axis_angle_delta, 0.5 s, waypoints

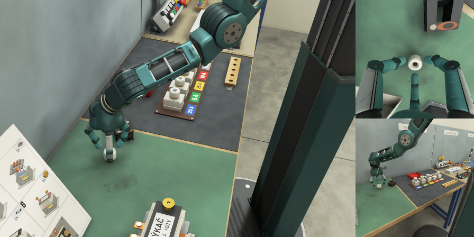R 555 88 47, 0 -1 -100, -87 48 0, 47, tips 0 -32 152, 28 16 152, -28 16 153. Base. Camera 547 826 749, -19 -76 -62, -98 18 8

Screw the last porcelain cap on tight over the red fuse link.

position: 0.0 0.1 -1.4; rotation: 0.83 -0.56 -0.02 0.4; gripper: 4.8; thumb: 0.0 0.0 0.0; index: 0.1 0.0 0.0; middle: 0.0 0.0 0.0
base: 0.0 0.0 0.0
